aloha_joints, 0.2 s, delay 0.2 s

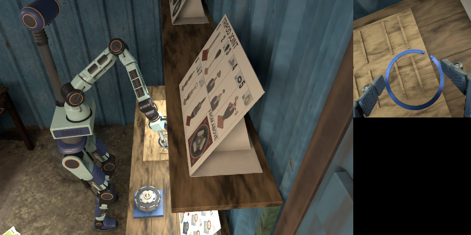R joints -26 53 -58 118 -84 -42 -84, 536 -168 921, 39 -7 -92, -19 -98 0, 115. Torso joints 420. Base. Camera 434 -1378 2135, 9 75 -65, 99 -14 -2
[-0.448, 0.928, -1.015, 2.063, -1.469, -0.729, -1.461, 0.84, 0.420, 0.000, 0.000, 0.000]

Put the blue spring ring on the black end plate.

[-0.291, 0.930, -1.054, 2.075, -1.457, -0.747, -1.474, 0.75, 0.420, 0.000, 0.000, 0.000]
